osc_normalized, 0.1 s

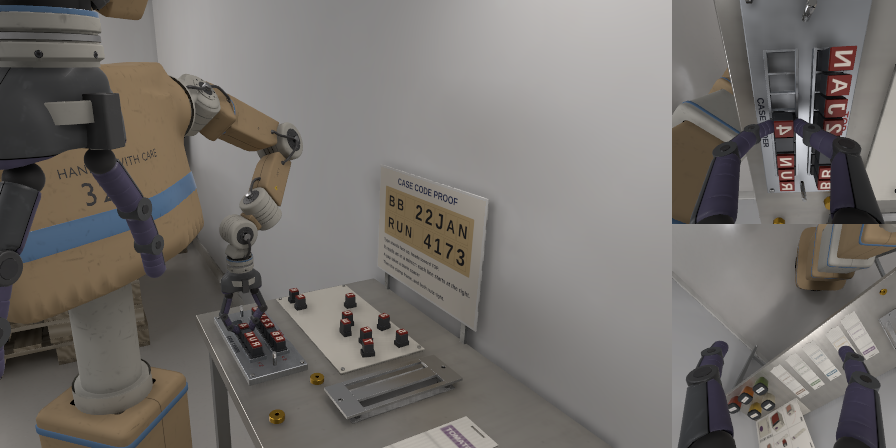R 338 -372 481, 0 0 -100, 0 100 0, 126, tips 0 -74 146, 0 74 147. L 84 336 42, 0 0 -100, 74 68 0, 18, tips 0 18 145, 0 -17 146. Base. Camera 580 -618 630, -26 92 -30, 96 28 0

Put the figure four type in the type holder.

[0.000, 0.000, 0.000, 0.000, 0.000, 0.000, -1.00, 0.000, 0.000, 0.000, 0.000, 0.000, 0.000, 0.000, 0.000, 0.000, 0.000, 0.000, 0.000, 0.62, 0.000, 0.015, 0.002, 0.000, -0.017, 0.002, 0.000, 0.000, 0.000]
